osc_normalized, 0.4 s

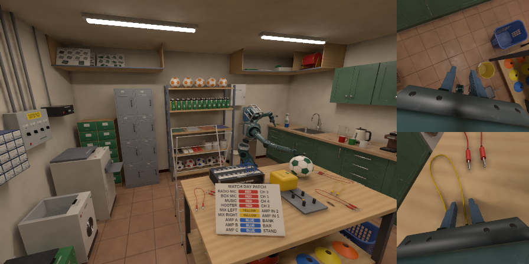R 596 -640 16, 60 -32 -74, -49 -87 -2, 28. L 407 203 317, 43 -4 -90, -9 -100 0, 32. Base. Camera -198 -2610 862, -22 95 -23, 97 23 -1

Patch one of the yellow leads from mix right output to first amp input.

[0.000, 0.000, 0.000, -0.002, -0.004, 0.000, 1.00, 0.000, 0.000, 0.000, 0.000, 0.000, 0.000, 0.42, 0.000, 0.000, 0.000]
